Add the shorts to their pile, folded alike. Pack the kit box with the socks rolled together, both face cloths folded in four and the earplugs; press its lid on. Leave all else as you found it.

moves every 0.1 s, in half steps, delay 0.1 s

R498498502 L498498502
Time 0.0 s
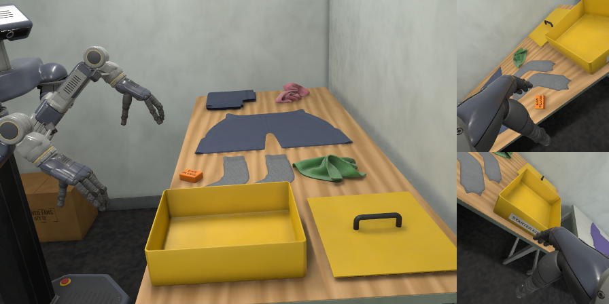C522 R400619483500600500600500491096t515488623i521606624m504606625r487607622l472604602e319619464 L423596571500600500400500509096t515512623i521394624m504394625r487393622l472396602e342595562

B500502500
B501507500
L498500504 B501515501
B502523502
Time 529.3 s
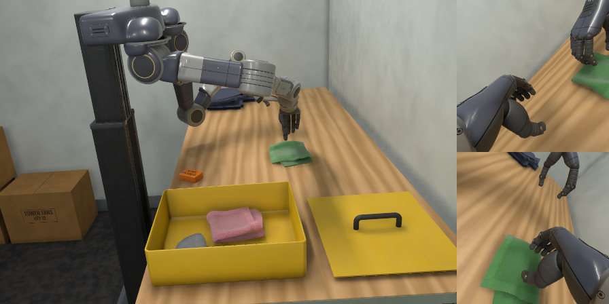C522 R543634620501600504516496599046t515517624i521578625m504577625r487577622l472580610e513559525 L540618678525597491410526534060t515490624i521416625m504416625r488415621l472413610e452620662

R505492454502520500500
R505494454500522500500
R505494454500522500500e492464472 L498500496i500501500r500501500l500499499
R505492454502522500500 L501506484500502502500
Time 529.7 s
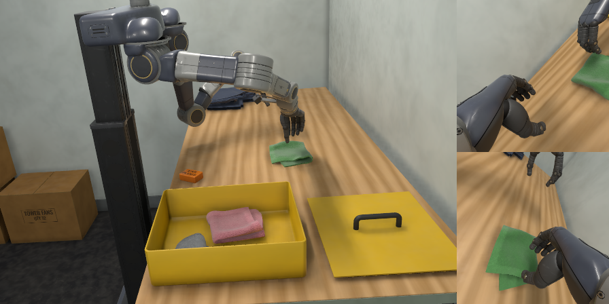C522 R544633611502600505532495595046t515517624i521578625m504577625r487577622l472580610e511554517 L540618678525597491410526534060t515490624i521416625m504416625r488415621l472413610e452620662

R507494451502524500500 L504512468500504506500t500499500l500502500
R507496451500524498500 L506514458502506506500i500501500m500501500r500501500l500502500
R507496451500524498500e491458484 L505516454502506506500r500502500l500503500
R505496452500526500500e489466483 L505518454502506506500t501494500i499503500m500502500l500501500
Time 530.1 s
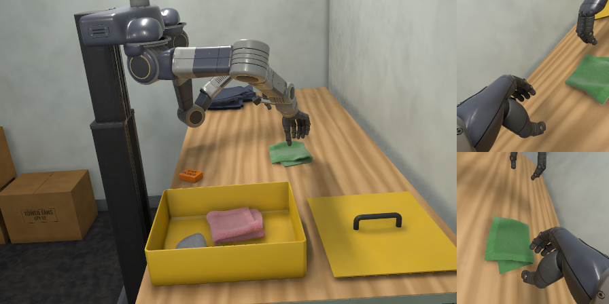C522 R546632600504600505548494588046t515517624i521578625m504577625r487577622l472580610e509545511 L541621671521597491410522537058t515490624i521417625m504417626r488416621l472415609e452621661

R503498454500526502500e487486479 L507518453502504506500t500498500m500502500r500502500l500501500
R503500454500526502500e480508465 L509518449502506506500t500495500i500503500
R507500453500526500500e478522463 L509518447504506506500t500501500i501500500l500502500
R507500455500526500500e476524461 L509518447504506506500t500501500i500501500m500501500r500501500
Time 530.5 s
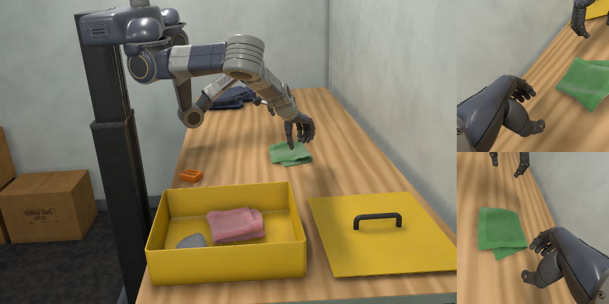C522 R548632590504600505564494576046t515517624i521578625m504577625r487577622l472580610e505542505 L543625660515599492411517541052t515486624i521420625m504418626r488418621l472416609e451621660

R505500456500526500500 L511518447502506506500t500500499
R506502458498526500500 L513518447502504504500t500499500m500501500r500501500
R506504458498524502500 L513518445502504504500r500501500
R508502459500524502500 L513518445502504506500m500501500
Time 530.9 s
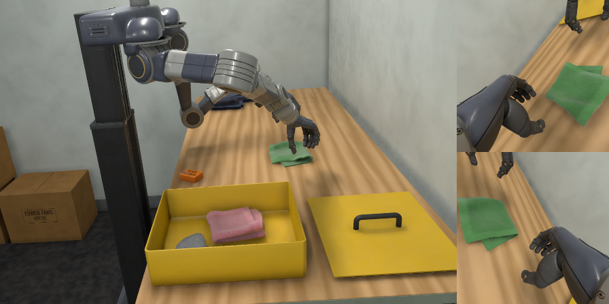C522 R550632580504600504578494562046t515517624i521578625m504577625r487577622l472580610e499548497 L546630648511599494412512545051t515486624i521420625m504419626r488419621l472418609e452620659

R506502462500524500500 L515518445504504506500r500501500l500501500
R504504464498522500500e483514483 L517518445504504504500i500501500m500501500
R504504464498522500500e487510489 L517518447502504504500t500499500r500501500
R506504464498522502500 L515518447502504504500m500501500
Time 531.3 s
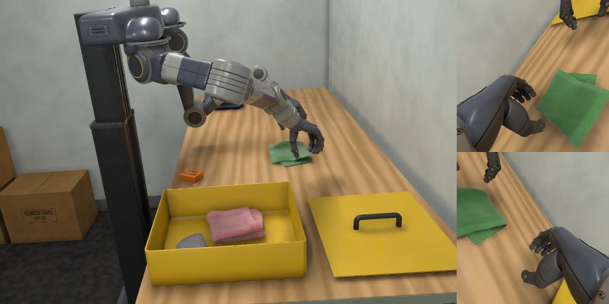C522 R552633571504600502588495548046t515517624i521578625m504577625r487577622l472580610e495552492 L550634636506600497413507548050t515486624i521421626m504420626r488420621l472418609e456620660

R506504468500522502500 L517516449502502504500r500501500l500501500
R504506470500520500500 L517516449502502504500i500501500m500501500
R502506472498518500500 L517516451502504504500r500501500
R504504472498518500500 L517514453502504504500
